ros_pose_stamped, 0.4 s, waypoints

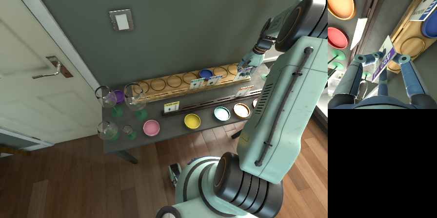R 451 -381 136, -3 -1 -100, 100 -1 -3, 0, tips 0 -7 146, 6 5 144, -4 5 144. Base. Head -14 62. Camera 34 195 717, 45 -11 -88, -24 -97 0
pose: {position: {x: 0.4511, y: -0.3808, z: 0.1360}, orientation: {x: -0.710, y: -0.704, z: 0.012, w: 0.007}}
gripper: {position: 0.0000}
thumb: {thumb_x: 0.0000, thumb_y: -0.0072, thumb_z: 0.1456}
index: {index_x: 0.0057, index_y: 0.0052, index_z: 0.1444}
middle: {middle_x: -0.0040, middle_y: 0.0053, middle_z: 0.1445}
base: {forward: 0.0000, left: 0.0000, turn_left: 0.000}
head: {pan: -0.240, tilt: 1.086}

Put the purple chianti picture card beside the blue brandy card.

pose: {position: {x: 0.4839, y: -0.3480, z: 0.1319}, orientation: {x: -0.707, y: -0.706, z: 0.022, w: 0.022}}
gripper: {position: 0.0440}
thumb: {thumb_x: 0.0000, thumb_y: 0.0247, thumb_z: 0.1199}
index: {index_x: -0.0263, index_y: -0.0162, index_z: 0.1099}
middle: {middle_x: 0.0288, middle_y: -0.0173, middle_z: 0.1080}
base: {forward: 0.0001, left: 0.0001, turn_left: 0.000}
head: {pan: -0.238, tilt: 1.086}
